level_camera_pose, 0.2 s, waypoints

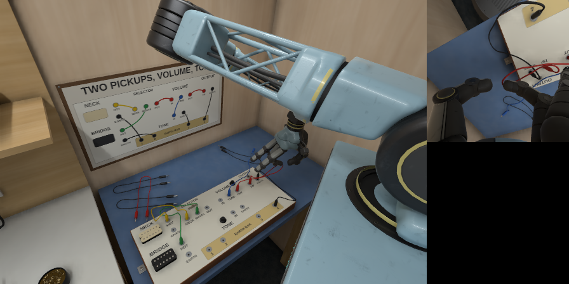R 300 606 689, -1 100 0, -99 -1 -14, 20, tips 0 -23 158, 30 124 157, 0 20 160, -30 125 157. Base. Camera 724, 1 59 81, 100 -2 0
R575651422499600500401499486020t500500500i500500500m500500500r500500500 B500500500

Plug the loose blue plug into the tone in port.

R574651422499600500401499487018t500501500
